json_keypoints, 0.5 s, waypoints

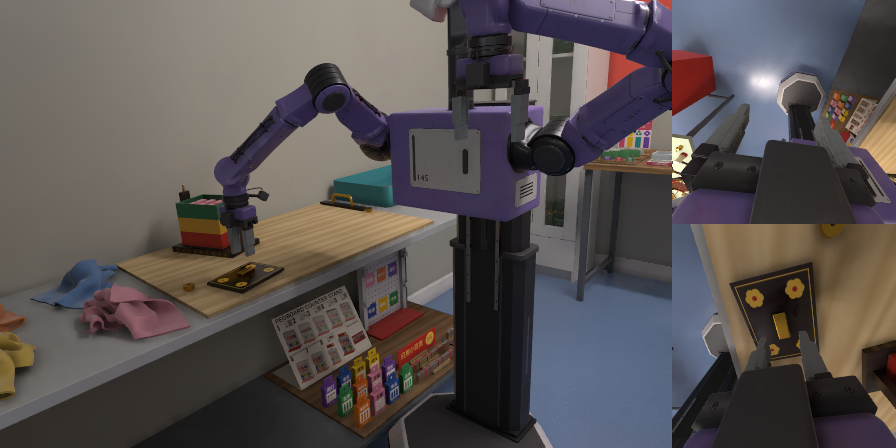R 449 -428 97, 0 0 -100, 18 -98 0, 42. L 350 240 409, 0 0 -100, 0 -100 0, 94. Base. Camera 1107 660 510, -65 -70 -28, -72 69 -8
{"right": {"points": [449.6, -427.2, 217.1, 443.5, -396.9, 97.1, 455.0, -458.2, 97.2]}, "left": {"points": [350.2, 240.0, 529.3, 350.2, 183.0, 409.3, 350.2, 297.0, 409.3]}, "base": [0.0, 0.0, 0.000]}

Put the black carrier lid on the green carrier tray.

{"right": {"points": [451.9, -423.2, 156.3, 444.8, -393.1, 36.3, 458.1, -454.0, 36.4]}, "left": {"points": [350.1, 239.9, 529.3, 350.1, 182.9, 409.3, 350.1, 296.9, 409.3]}}
